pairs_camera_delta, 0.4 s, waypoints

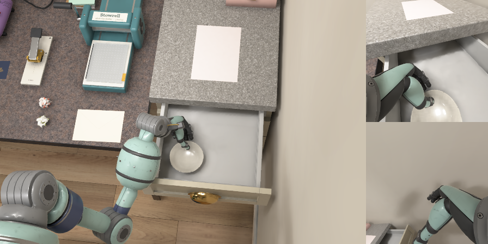R 0 448 874, 19 -56 81, 98 15 -12, 96, tips 15 -12 123, 21 106 124, 4 106 125, -13 107 122. L 15 64 1536, 42 69 59, -12 69 -71, 26, tips 15 -26 125, 24 -67 125, 6 -67 125, -10 -40 66. Camera 1455, -6 -41 -91

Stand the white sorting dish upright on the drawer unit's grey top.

L: position x=+0 y=+3 z=+4 grip=-1 thumb thumb_x=+0 thumb_y=-1 thumb_z=+0 index index_x=+0 index_y=+0 index_z=+0 middle middle_x=+0 middle_y=+0 middle_z=+0 ring ring_x=+0 ring_y=+0 ring_z=+0
